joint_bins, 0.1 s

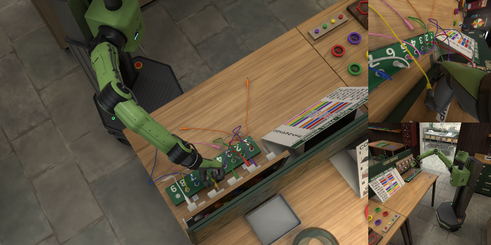R joints -42 138 75 15 60, 657 -499 952, 51 -59 -63, 57 78 -26, 1, tips 18 35 106, 19 58 108, 6 45 63, -10 43 56. Torso joints 521. Base. Camera 756 -838 2512, -18 32 -93, 93 36 -6

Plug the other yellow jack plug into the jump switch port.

126 130 125 129 129 1 128 128 128 128 128 128 128 128 128 128 128 128 128 128 128 128
